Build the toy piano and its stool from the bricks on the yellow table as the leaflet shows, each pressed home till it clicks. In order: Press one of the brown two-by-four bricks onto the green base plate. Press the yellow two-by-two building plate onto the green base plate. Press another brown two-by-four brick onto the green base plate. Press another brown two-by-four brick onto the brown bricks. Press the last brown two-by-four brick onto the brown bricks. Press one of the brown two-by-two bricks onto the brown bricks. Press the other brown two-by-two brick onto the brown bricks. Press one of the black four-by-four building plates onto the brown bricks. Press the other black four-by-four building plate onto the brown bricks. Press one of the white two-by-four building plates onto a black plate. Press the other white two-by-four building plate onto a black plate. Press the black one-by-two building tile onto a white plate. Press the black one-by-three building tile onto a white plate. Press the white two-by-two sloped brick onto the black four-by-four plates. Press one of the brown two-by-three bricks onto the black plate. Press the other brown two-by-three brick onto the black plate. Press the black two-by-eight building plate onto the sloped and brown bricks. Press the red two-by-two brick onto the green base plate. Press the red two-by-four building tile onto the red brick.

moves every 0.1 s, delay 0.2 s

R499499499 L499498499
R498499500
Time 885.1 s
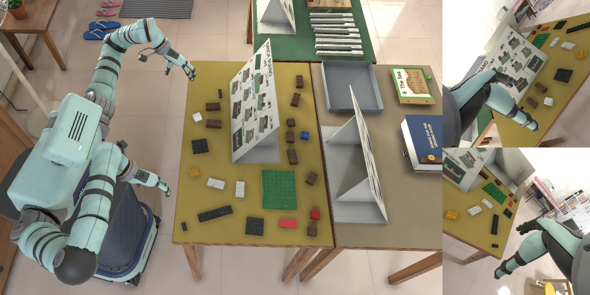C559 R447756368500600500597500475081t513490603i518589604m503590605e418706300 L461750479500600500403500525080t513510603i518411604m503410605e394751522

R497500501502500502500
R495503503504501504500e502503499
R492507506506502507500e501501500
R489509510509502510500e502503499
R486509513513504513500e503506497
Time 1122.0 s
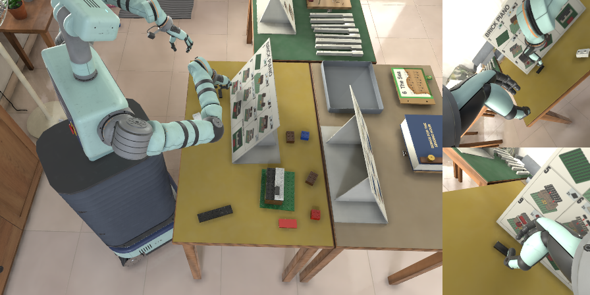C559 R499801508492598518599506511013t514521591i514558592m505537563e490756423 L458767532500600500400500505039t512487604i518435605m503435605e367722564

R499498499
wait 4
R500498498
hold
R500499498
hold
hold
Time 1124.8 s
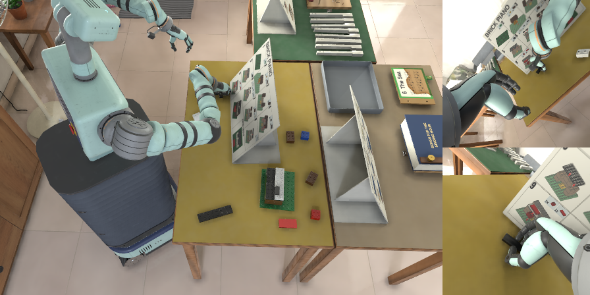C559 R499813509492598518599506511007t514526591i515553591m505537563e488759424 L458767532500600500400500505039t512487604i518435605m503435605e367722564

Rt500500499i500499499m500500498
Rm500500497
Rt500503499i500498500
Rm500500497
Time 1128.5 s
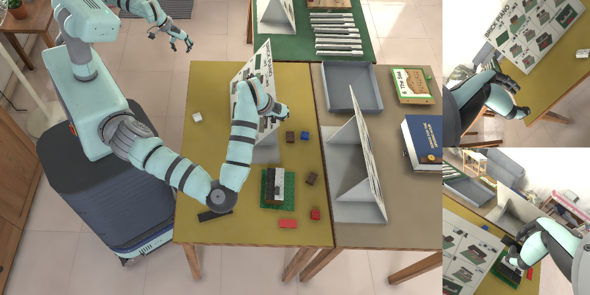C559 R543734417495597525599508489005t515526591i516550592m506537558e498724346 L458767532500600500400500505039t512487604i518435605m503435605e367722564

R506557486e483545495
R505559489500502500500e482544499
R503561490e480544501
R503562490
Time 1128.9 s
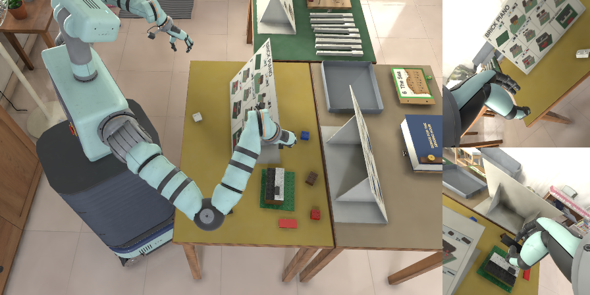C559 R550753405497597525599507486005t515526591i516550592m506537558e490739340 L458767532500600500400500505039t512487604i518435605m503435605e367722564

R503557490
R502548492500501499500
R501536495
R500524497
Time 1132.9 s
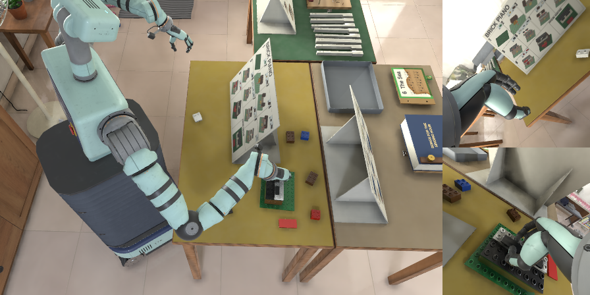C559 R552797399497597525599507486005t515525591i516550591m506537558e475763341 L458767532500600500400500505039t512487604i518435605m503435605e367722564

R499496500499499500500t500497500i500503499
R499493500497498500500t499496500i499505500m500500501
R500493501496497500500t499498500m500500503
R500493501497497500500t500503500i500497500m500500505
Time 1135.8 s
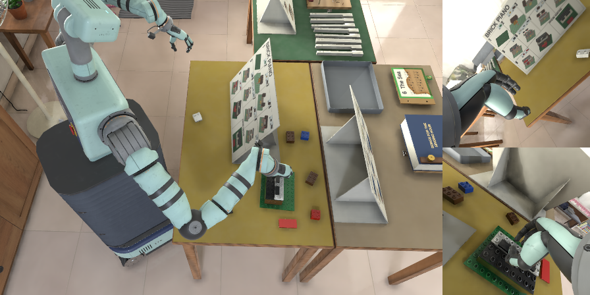C559 R552791399496598520599506490006t515526591i515552592m506537563e478760341 L458767532500600500400500505039t512487604i518435605m503435605e367722564

hold
hold
Rt500498504i499504505m499500503
Rt500488511i498515512m499504519
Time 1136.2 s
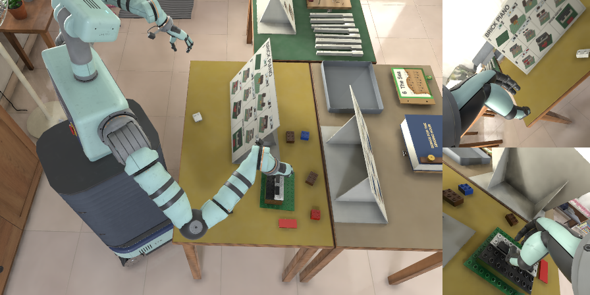C559 R553790399496598520599506490006t515526590i515553592m506537563e479759340 L458767532500600500400500505039t512487604i518435605m503435605e367722564

Rt500477514i500527513m498524537
Rt501470509i502528507m498544537
Rt499475503i504521501m497544523
Rt498485499i504511499m501530508
Rt498492498m501517500
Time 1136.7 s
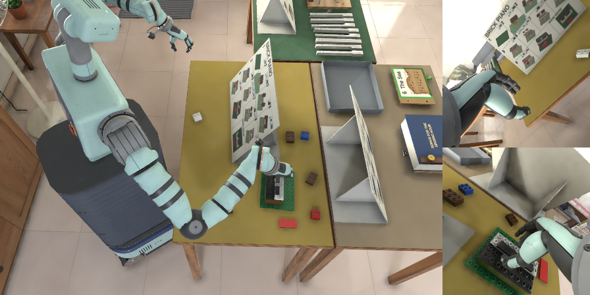C559 R552790399496598520599507490048t515506604i514578606m503555598e479759340 L458767532500600500400500505039t512487604i518435605m503435605e367722564

Rt499497499
hold
Rm500502500
hold
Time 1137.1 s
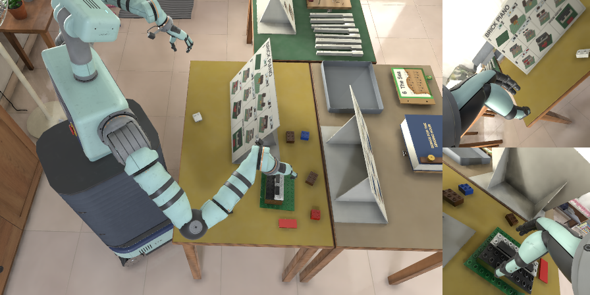C559 R552790399496598520599506490081t513490603i518588605m503588605e479759340 L458767532500600500400500505039t512487604i518435605m503435605e367722564

R499496500t500508501i500497500m500495500
R498488502t500514501i500491500m500489500
R497478506t500516501i500489500m500488500
R496465510t500513500i500492499m500487500
R495453512t500506500i500491499m500488500
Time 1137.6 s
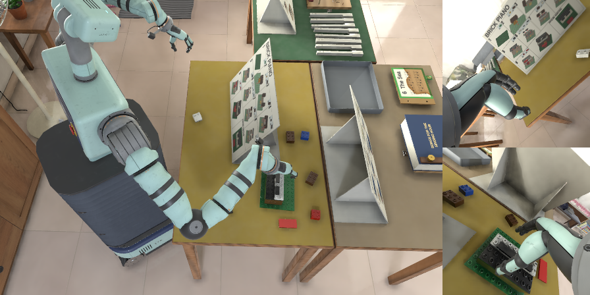C559 R552788400496598520599507490075t513496604i518583606m503585605e479758340 L458767532500600500400500505039t512487604i518435605m503435605e367722564

R494445515t500505500i500495500m500495500e522475506
R494441517i500494500m500495500e525469509
R493439517t500505500i500498500m500499500e525462509
R492439517t500512499i500494500m500497500e524458511
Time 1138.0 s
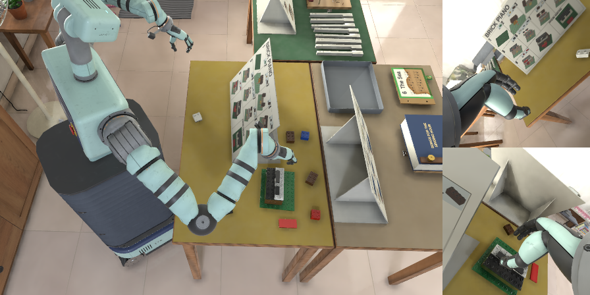C559 R551772404496598520599506490052t513508604i518573605m503572605e487750342 L458767532500600500400500505039t512487604i518435605m503435605e367722564

R492439518500499500500t500502500i500498500m500499500e522457513
R490443521t500498500i500499500m500499500e520458516
R483457533500499500500e520466524
R476473544500498500500i500501500e520475531
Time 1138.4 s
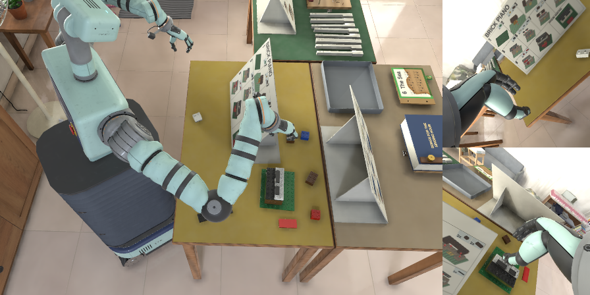C559 R548743413496598519599506490039t513516604i518567605m504569605e497731346 L458767532500600500400500505039t512487604i518435605m503435605e367722564

R470485550499497500500t500498500e519481535
R466496551499496500500e517487537
R465512546499495500500e514501535
R465527541499494500500
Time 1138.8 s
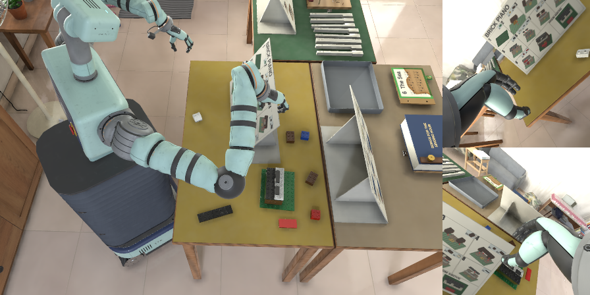C559 R538730431496598517600506492044t513511604i518568605m504569605e505718358 L458767532500600500400500505039t512487604i518435605m503435605e367722564

R466536535499493500500
R467539531499493500500
R466541529499492500500e502531529
R464542527499492499500e499535530
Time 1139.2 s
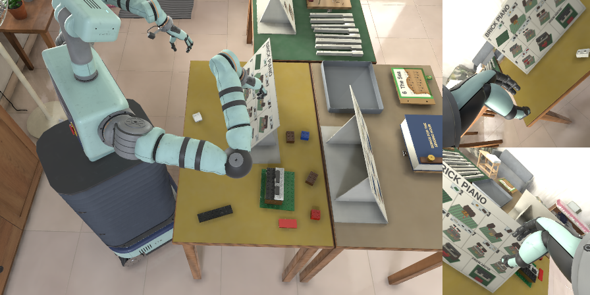C559 R523741450495599514600505501045t513511604i518568605m504569605e510720373 L458767532500600500400500505039t512487604i518435605m503435605e367722564

R463543525498491499500e496534529
R462542524497490499500e493534529
R461542522497489499500e489536528
R460542520498489498500e486538526
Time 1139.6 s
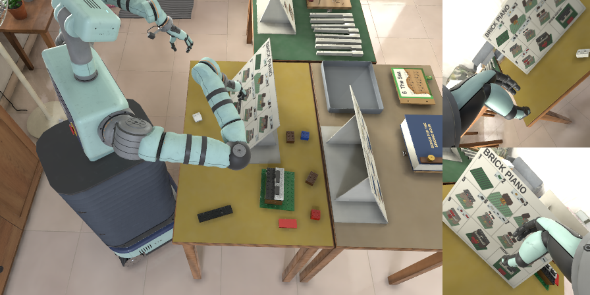C559 R509758461495599511599504511045t513511604i518568605m504569605e510733386 L458767532500600500400500505039t512487604i518435605m503435605e367722564

R459542518498488498500e482539524
R460541517497487498500
R462538514497488498500
R467533510498489498500
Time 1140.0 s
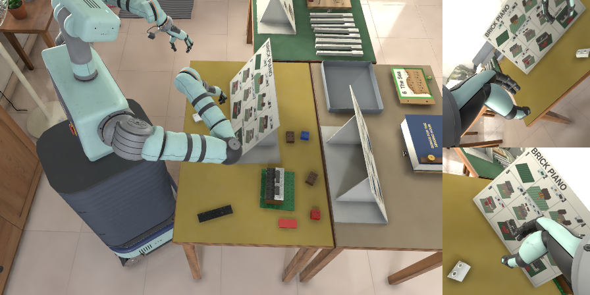C559 R489780472497600505595502530045t513511604i518568605m504569605e504749398 L458768532500600500400500505039t512487604i518435605m503435605e367722564

R475524507499491499500
R484515504499495499500
R492509500
R498504499500499500500
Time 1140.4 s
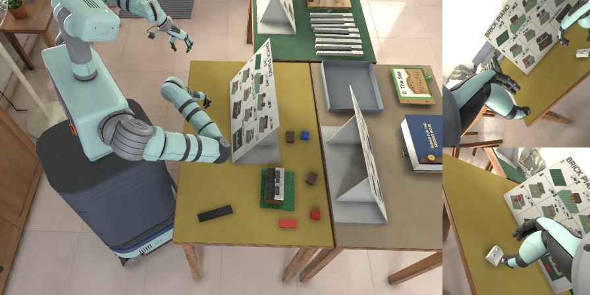C559 R475795477500600500589500545045t513511604i518568605m504569605e496760405 L458767532500600500400500505039t512487604i518435605m503435605e367722564

R500501499
hold
hold
hold
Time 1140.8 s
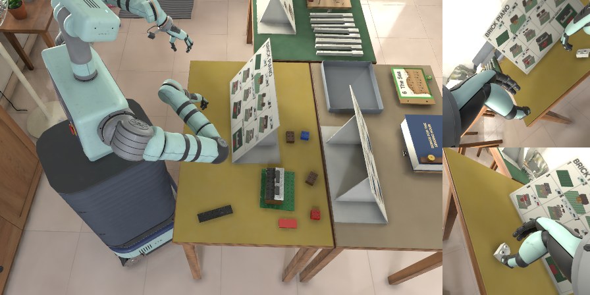C559 R473798478500600499588500547045t513511604i518568605m504569605e495762405 L458767532500600500400500505039t512487604i518435605m503435605e367722564

hold
hold
R500498498
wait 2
R500500498
R501504497501502500500
R502508496501503500500
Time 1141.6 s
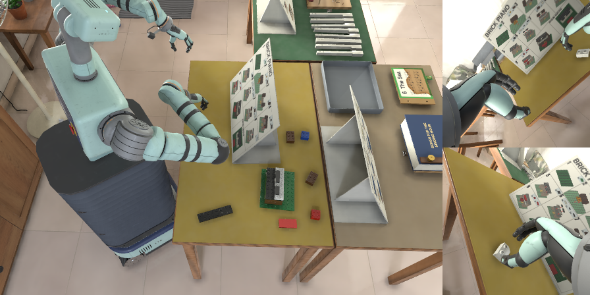C559 R473798477500600499588500547045t513511604i518568605m504569605e495762405 L458767532500600500400500505039t512487604i518435605m503435605e367722564

R502511496501502500500
R500513498t500503500i500497500m500497500
R500511499t500505500i500495500m500495500
R500508499m500495500
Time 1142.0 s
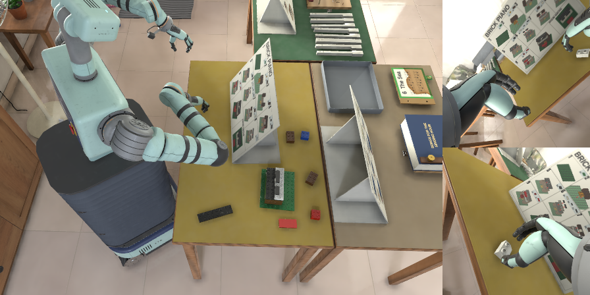C559 R474802476500600500589500545045t513511604i518568605m504569605e494763403 L458767532500600500400500505039t512487604i518435605m503435605e367722564

R499505499t500501500i500499500m500499500
R499503498t500505500i500497500m500499500
Rt500501500i500499500m500498500
Rt500502500i500498500m500499500
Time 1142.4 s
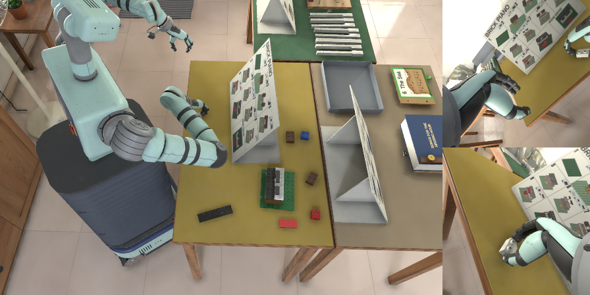C559 R474807477500600500589500545037t513515604i518564605m504564605e494764403 L458767532500600500400500505039t512487604i518435605m503435605e367722564

R500499499t500506499i500496499m500497499
Rt500504500i500495500m500496500
Rt500504500m500496500
Rt500498500i500501500m500496500
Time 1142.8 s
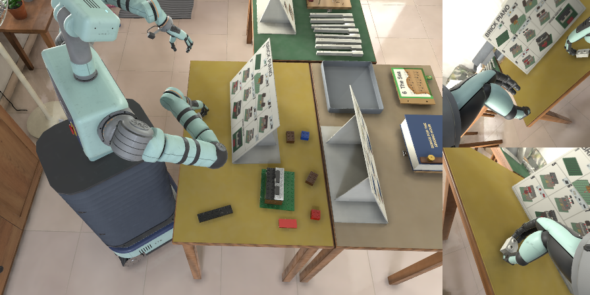C559 R474807476500600501589500545032t513517604i518561605m504563605e494764402 L458767532500600500400500505039t512487604i518435605m503435605e367722564

Rt500503500i500499500m500501500
Rt500507499i500497499m500500499
Rt501512498i500494499m500499500
hold
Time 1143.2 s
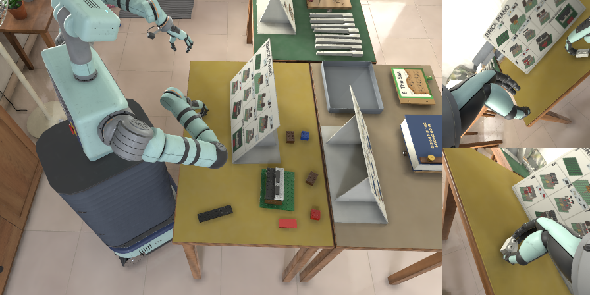C559 R474807476500600501589500545030t513517604i518560605m504560605e494764402 L458767532500600500400500505039t512487604i518435605m503435605e367722564

Rt501510498i500493499m500496500
Rt501510498i500492499m500495499
hold
hold
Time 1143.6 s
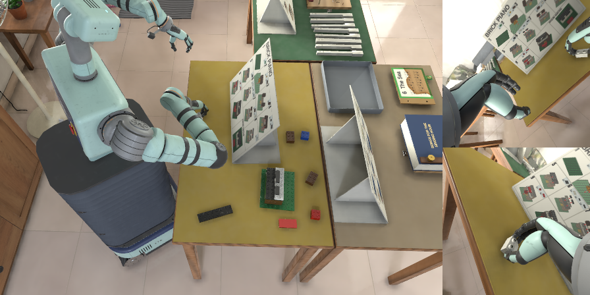C559 R474807476500600501589500545027t513520604i518559605m504560605e494764402 L458767532500600500400500505039t512487604i518435605m503435605e367722564

hold
R499495499
R499491499
R500489499
R501488499e504493502
R509483497
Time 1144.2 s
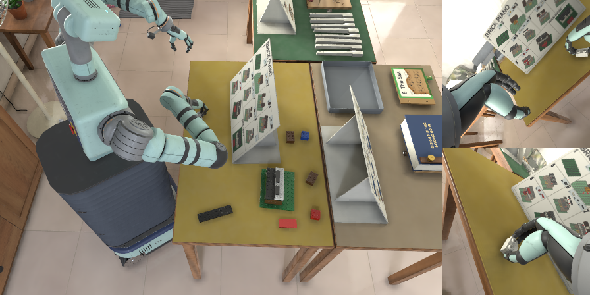C559 R474806476500600501589500545027t513520604i518559606m504560605e494764403 L458767532500600500400500505039t512487604i518435605m503435605e367722564

R520477495
R531469493
R540461491
R543457488500499500500
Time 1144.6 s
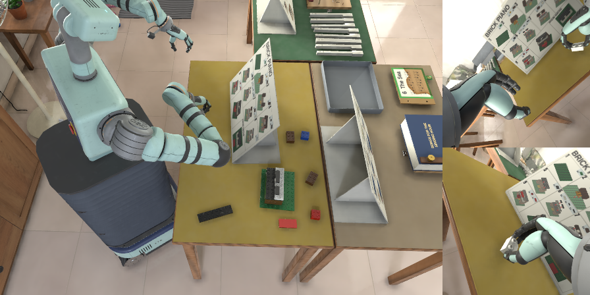C559 R479799476500600501589500545027t513520604i518559606m504560605e497760401 L458767532500600500400500505039t512487604i518435605m503435605e367722564

R543456486500498500500
R541455484500498500500
R540454482500498500500
R539454479500496499500
